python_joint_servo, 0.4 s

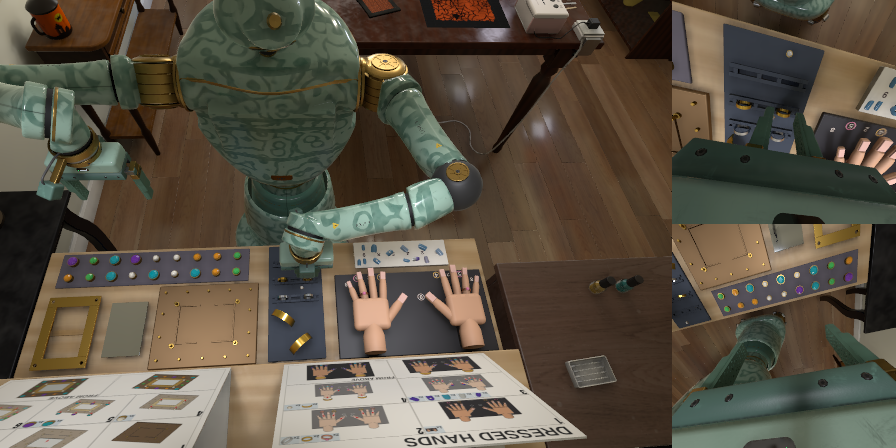R joints 141 70 -93 129 -110 134 -167, 368 -295 1045, 0 0 -100, 0 -100 0, 110. L joints 112 24 -106 110 119 -90 113, 458 67 832, 0 0 -100, -2 100 0, 29. Torso joints 205. Base. Camera 784 75 1682, -47 7 -88, 5 100 5
right.servo_j([2.461, 1.221, -1.627, 2.244, -1.921, 2.344, -2.921])
right.gripper.move(0.110)
left.servo_j([1.949, 0.420, -1.845, 1.924, 2.069, -1.577, 1.970])
left.gripper.move(0.029)
torso.move(0.205)
base.move(0.000, 0.000, 0.000)

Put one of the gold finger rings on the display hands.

left.servo_j([1.935, 0.421, -1.848, 1.920, 2.052, -1.569, 1.966])
